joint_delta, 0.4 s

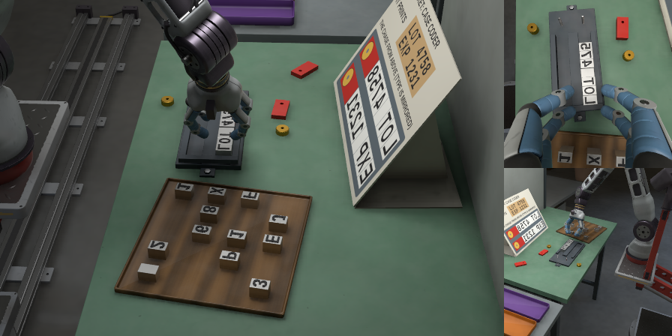R joints 9 20 125 38 44 -35, 734 38 86, 3 42 -90, 100 -7 1, 39, tips 18 -27 146, 18 28 147, -18 28 146, -18 -28 147. Torso joints 355. Camera 857 -1201 927, -4 80 -60, 100 5 -1

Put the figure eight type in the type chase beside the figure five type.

R623516472457540454501t500500500i500500501m500500500r500500500
